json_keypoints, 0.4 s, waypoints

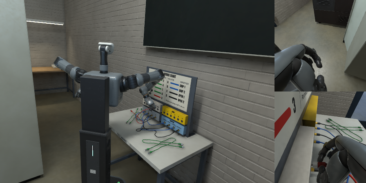R 498 -370 150, 31 -32 -90, -86 -49 -13, 0, tips 13 35 108, 25 56 110, 6 45 63, -14 43 56. L 370 418 224, 24 44 -87, 97 -4 24, 8, tips 17 -29 107, 25 -64 108, 6 -43 74, -13 -40 67. Base. Camera -1197 -507 807, 94 18 -27, 20 -98 6
{"right": {"points": [460.4, -331.9, 257.2, 506.4, -365.4, 151.1, 489.2, -375.1, 148.5], "thumb": [12.6, 34.7, 108.1], "index": [24.7, 55.7, 109.6], "middle": [5.6, 45.5, 63.4], "ring": [-13.5, 42.6, 56.5]}, "left": {"points": [341.8, 365.2, 328.1, 383.4, 417.7, 227.7, 356.6, 418.9, 221.0], "thumb": [17.1, -29.3, 107.4], "index": [25.5, -63.5, 108.4], "middle": [5.6, -43.3, 74.5], "ring": [-13.1, -39.9, 66.7]}, "base": [0.0, 0.0, 0.000]}

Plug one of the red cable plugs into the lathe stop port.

{"right": {"points": [469.0, -336.8, 257.1, 516.3, -370.2, 151.5, 499.1, -380.0, 148.8], "thumb": [12.9, 34.3, 108.0], "index": [24.7, 55.8, 109.6], "middle": [5.6, 45.5, 63.5], "ring": [-13.6, 42.6, 56.6]}, "left": {"points": [344.8, 363.7, 327.6, 386.4, 416.3, 227.2, 359.1, 417.6, 220.5], "thumb": [17.0, -29.3, 107.4], "index": [25.6, -63.5, 108.4], "middle": [5.6, -43.3, 74.6], "ring": [-13.0, -39.8, 67.3]}, "base": [0.1, 0.0, 0.000]}
